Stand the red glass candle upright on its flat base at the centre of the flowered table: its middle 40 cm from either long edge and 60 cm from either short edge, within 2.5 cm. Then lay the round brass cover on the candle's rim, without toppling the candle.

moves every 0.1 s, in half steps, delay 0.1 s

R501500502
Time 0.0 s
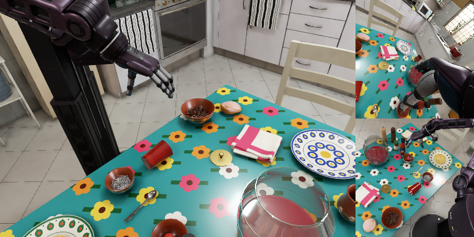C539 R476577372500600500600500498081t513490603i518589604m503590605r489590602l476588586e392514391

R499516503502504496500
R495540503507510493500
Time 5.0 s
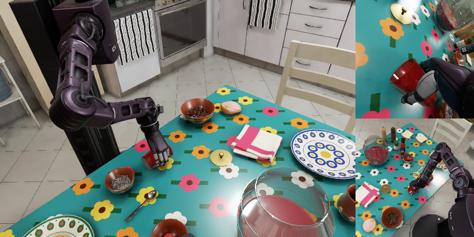C539 R467668405474596512565527429062t513502605i518576606m503577605r490577602l476579590e427585370

Rt500499500i500502500m500492500r500489500l500491501
Rt500518499i500495500m500498499r500499500l500498500
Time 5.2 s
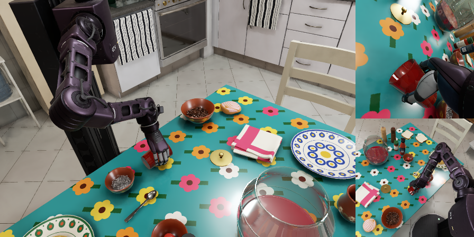C539 R467668405474596512565527429058t513502604i518573606m503572606r489571602l477571592e427585370

Rt501538494i500486499m500495499r500498499
Rt503551485i499476497m500491498r500496499
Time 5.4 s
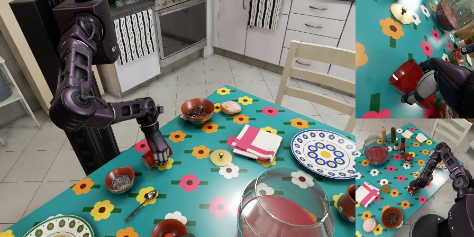C539 R467668405474596513565527429058t513503605i518574606m503573605r489571603l477571592e427585370

Rt503547486m500488498
R505490497502500496500t503547485i499474496m501485497r501494500l500498500
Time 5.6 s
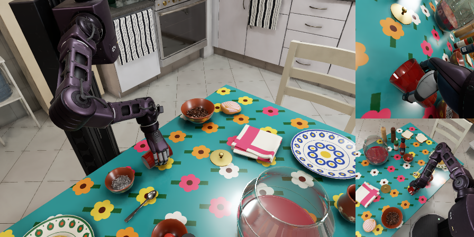C539 R467668406474596513565527429056t513506605i517574606m503574605r489573602l477572592e427585370

R510476489509500492500i500473496
R516460481517502485500l500498500
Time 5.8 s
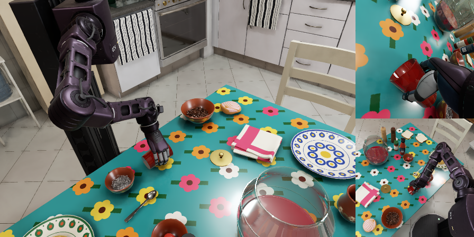C539 R468667405475596514565527429056t514506605i517575605m503574605r489573602l477572592e427584370

R519444474522502479500t502546485l500497500
R525440468528502476500
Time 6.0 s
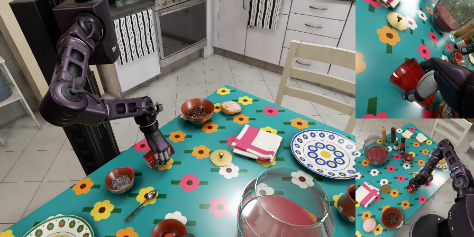C539 R470663403481596521566528431056t514506605i518575606m503574605r490573602l477571592e424579369

R531442462531502474500
R538450458533502473500
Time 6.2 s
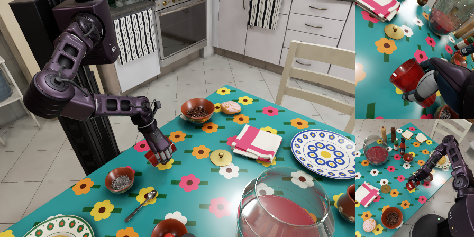C539 R472657400489595530568530433056t514506605i518575606m503574605r490573602l477570591e419571367

R544458450533504473500
R548468445531504474500
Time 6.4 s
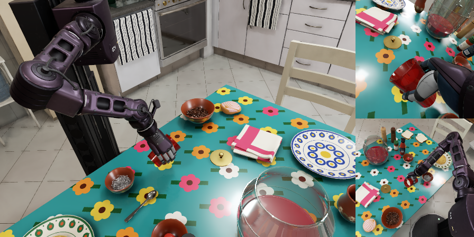C539 R477652396498591541571531436056t514506605i518575606m503574605r490573602l477570591e415564367

R553478442530504472500
R553486442527506472500
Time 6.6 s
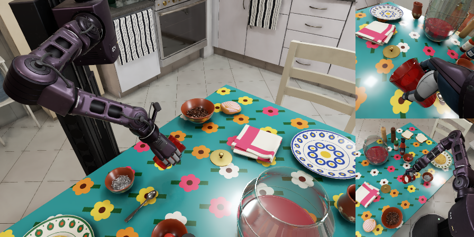C539 R482649391506586551573531439056t514506605i518575606m503574605r490573602l477570591e413561367

R549490446522512470500
R542492453516516472500
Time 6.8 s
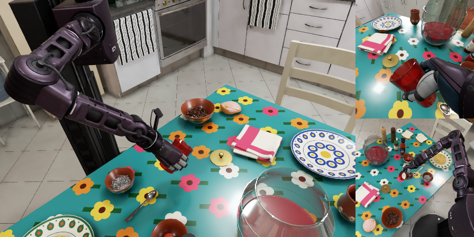C539 R488648385515579559574530440056t514506605i518575606m503574605r490573602l477570591e414561367

R538494458512520469500t501546485l501499500
R535496462510524470500
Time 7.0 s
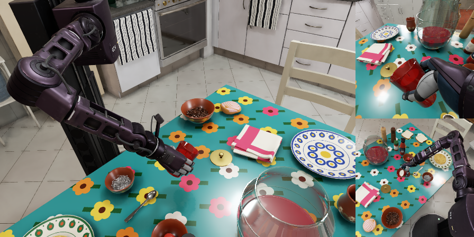C539 R492647380527574561573526437056t514506605i518575606m503574605r490573602l477570591e415562367

R533496466510528470500
R529496471507530470500
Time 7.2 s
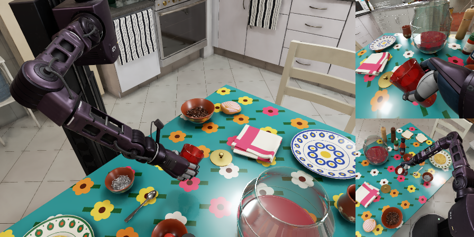C539 R496647376539568562571521432056t513506605i518574606m503574605r490573602l477571591e416564367

R526498473506530471500
R522500475504530472500
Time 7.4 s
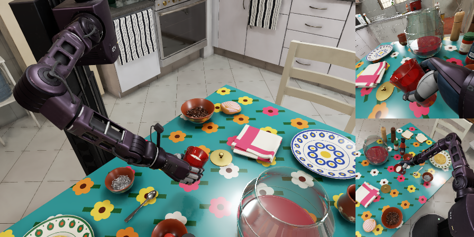C539 R500646373553562559565515426056t512506605i518574606m503574605r490573602l477571591e416567367

R521500478504532472500
R522500479504532472500
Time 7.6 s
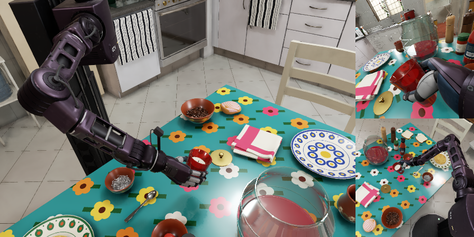C539 R502646370564555554558511419056t512506605i518574606m503574605r490573602l477571591e417569367

R522502479504532472500
R524506478504530472500
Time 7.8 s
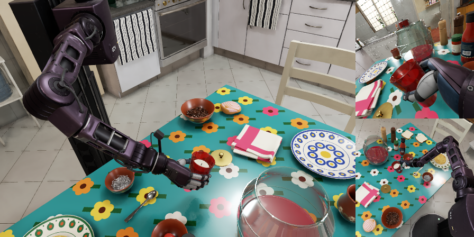C539 R505646367575548547550506414056t512506605i518574606m503574605r490573602l477571591e419573367

R524514478504530472500e516560511
R524520481505530474500l500497501e514566515
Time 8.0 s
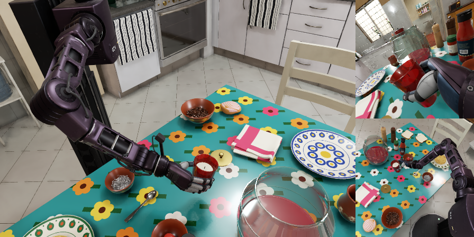C539 R508647365583539539541503409056t512506605i518574606m503574605r490573602l477571591e420577368

R520532483504528476500
R518538487502524480500
